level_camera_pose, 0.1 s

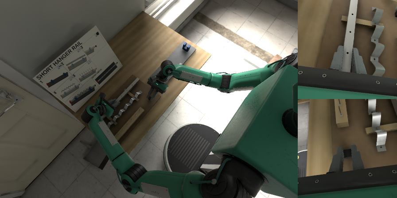R 12 966 366, -45 70 -55, -78 0 63, 17. L -192 973 339, 46 70 55, 77 0 -64, 19. Base. Camera 1006, 0 94 35, 100 0 0
R503741342455570445422500563017 L452743335546570555577500436019 B500500500

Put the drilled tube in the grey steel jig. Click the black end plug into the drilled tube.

R503736342455570445424503565000 L452743335546570555577499436000
